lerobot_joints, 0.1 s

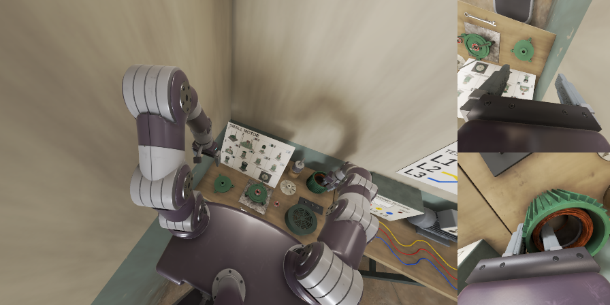R joints 22 93 4 36 0 47 -1, 560 -386 56, 0 0 -100, 35 94 0, 33. L joints 16 4 25 125 0 27 -16, 321 261 333, 0 0 -100, 0 100 0, 94. Torso joints 897. Base. Camera 9 26 942, 52 22 -83, 38 -92 0
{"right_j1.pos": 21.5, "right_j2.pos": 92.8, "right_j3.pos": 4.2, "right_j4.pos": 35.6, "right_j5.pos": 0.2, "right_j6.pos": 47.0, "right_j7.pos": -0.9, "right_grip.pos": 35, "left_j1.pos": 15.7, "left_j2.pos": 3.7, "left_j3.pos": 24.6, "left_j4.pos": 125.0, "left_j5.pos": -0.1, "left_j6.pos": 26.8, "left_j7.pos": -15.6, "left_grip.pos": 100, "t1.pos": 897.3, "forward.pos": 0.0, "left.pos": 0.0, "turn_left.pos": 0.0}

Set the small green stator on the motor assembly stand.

{"right_j1.pos": 21.5, "right_j2.pos": 93.6, "right_j3.pos": 3.7, "right_j4.pos": 34.8, "right_j5.pos": 0.1, "right_j6.pos": 47.6, "right_j7.pos": -1.0, "right_grip.pos": 10, "left_j1.pos": 15.6, "left_j2.pos": 3.8, "left_j3.pos": 24.5, "left_j4.pos": 124.9, "left_j5.pos": -0.1, "left_j6.pos": 26.9, "left_j7.pos": -15.6, "left_grip.pos": 100, "t1.pos": 897.2, "forward.pos": -0.1, "left.pos": -0.1, "turn_left.pos": 0.0}
